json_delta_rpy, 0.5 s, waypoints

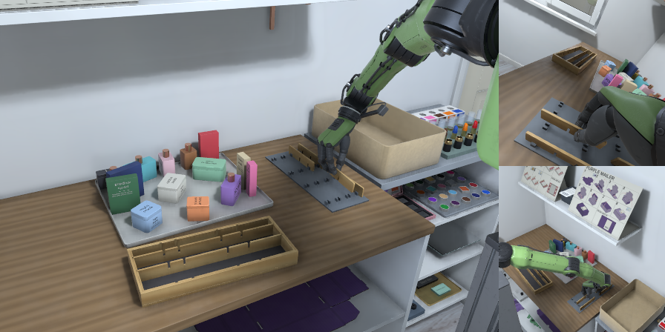R -38 -597 62, -2 17 -98, 99 12 0, 2, tips 14 37 125, 21 55 125, 4 54 126, -10 40 66. Base. Camera 605 319 662, -34 -81 -48, -93 38 2

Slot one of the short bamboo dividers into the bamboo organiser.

{"arm": {"position": {"x": 0.0, "y": 0.8, "z": 19.7}, "rotation": {"roll": -0.2, "pitch": 0.1, "yaw": -0.1}, "grip": 0.04, "thumb": {"thumb_x": -2.1, "thumb_y": -8.2, "thumb_z": 0.4}, "index": {"index_x": -0.7, "index_y": -1.6, "index_z": -0.4}, "middle": {"middle_x": 0.1, "middle_y": 0.1, "middle_z": -1.6}, "ring": {"ring_x": 0.0, "ring_y": 0.0, "ring_z": -0.1}}, "base": {"forward": 0.3, "left": 0.0, "turn_left": 0.0}}
